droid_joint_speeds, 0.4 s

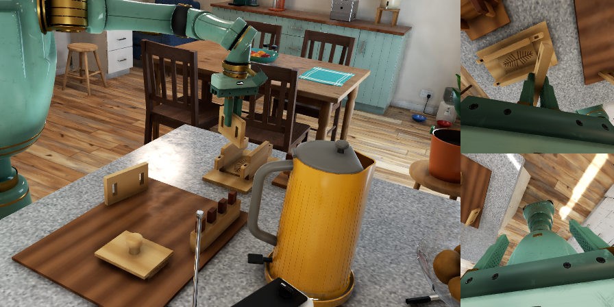R joints 136 19 -91 94 -92 124 -145, 345 -44 448, 0 0 -100, 0 -100 0, 110. L joints 108 109 -102 96 122 -113 39, 243 642 162, 0 0 -100, 26 -96 0, 11. Torso joints 425. Base. Camera 1275 375 568, -88 23 -42, 22 97 8

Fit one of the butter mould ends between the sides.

[-0.01, 0.00, 0.00, 0.01, 0.00, -0.01, 0.01, 0.00, 0.02, 0.21, 0.11, -0.61, -0.09, -0.03, 0.08, 1.00, 0.004, 0.000, 0.000, 0.000]
